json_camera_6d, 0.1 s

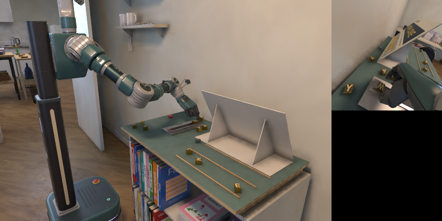R 160 35 1304, 28 85 45, 58 23 -79, 27, tips 15 18 124, 15 76 125, 6 44 74, -10 40 66, -22 39 59. Base. Camera 569, -1 -95 -32
{"arm": {"position": [0.160, 0.035, 1.304], "rotation": [0.770, -0.475, 0.426, 0.575, 0.228, -0.786], "gripper": 0.027, "thumb": [0.015, 0.018, 0.124], "index": [0.015, 0.076, 0.125], "middle": [0.006, 0.044, 0.074], "ring": [-0.010, 0.040, 0.066], "little": [-0.022, 0.039, 0.059]}, "base": [0.000, 0.000, 0.000]}

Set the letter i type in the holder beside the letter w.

{"arm": {"position": [0.125, 0.020, 1.288], "rotation": [0.677, -0.510, 0.531, 0.692, 0.196, -0.694], "gripper": 0.028, "thumb": [0.015, 0.018, 0.124], "index": [0.015, 0.076, 0.125], "middle": [0.006, 0.044, 0.074], "ring": [-0.010, 0.040, 0.066], "little": [-0.021, 0.039, 0.059]}, "base": [0.000, 0.000, 0.000]}
